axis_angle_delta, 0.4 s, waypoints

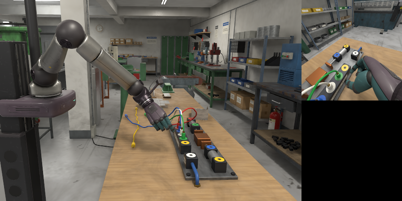R 647 -101 108, 55 22 -81, 29 -95 -6, 12, tips 15 28 124, 15 67 125, 7 43 74, -10 40 66, -21 39 60. Base. Camera 604 -1061 450, -4 97 -22, 100 5 1

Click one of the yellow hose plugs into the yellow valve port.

position: -3.0 0.2 0.5; rotation: -0.32 0.64 0.70 19.5; gripper: 0.1; thumb: 0.1 0.6 -0.2; index: 0.1 -0.7 -0.2; middle: -0.1 0.0 0.0; ring: 0.0 0.0 -0.2; little: 0.0 0.0 -0.1
